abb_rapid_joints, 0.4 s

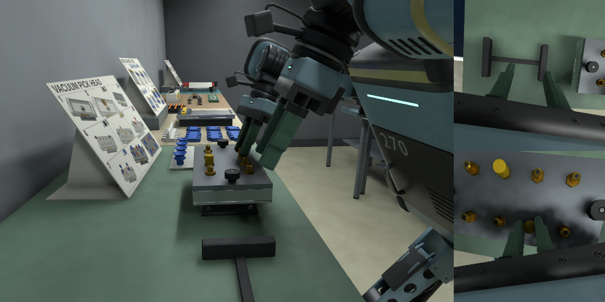R joints 130 40 -90 130 -102 81 71, 448 -106 114, 38 15 -91, 35 -94 0, 18. L joints 144 55 -91 129 -89 87 68, 458 212 196, 42 -5 -91, -11 -99 1, 46. Torso joints 376. Base. Camera 541 596 309, -8 -96 -28, -100 8 0
T_ROB_R: MoveAbsJ [130.1,40.2,-90.1,129.8,-101.8,81.3,70.7], vmax, fine, tool0;
T_ROB_R: g_MoveTo 17.9;
T_ROB_L: MoveAbsJ [144.3,55.1,-90.5,128.5,-89.4,86.9,68.0], vmax, fine, tool0;
T_ROB_L: g_MoveTo 46.2;
Set_torso [376.0];
Set_base [0.0,0.0,0.0];

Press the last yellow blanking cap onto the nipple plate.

T_ROB_R: MoveAbsJ [130.4,40.1,-89.7,129.3,-100.7,81.8,70.2], vmax, fine, tool0;
T_ROB_R: g_MoveTo 0.0;
T_ROB_L: MoveAbsJ [144.4,55.1,-90.5,128.5,-89.3,86.9,68.0], vmax, fine, tool0;
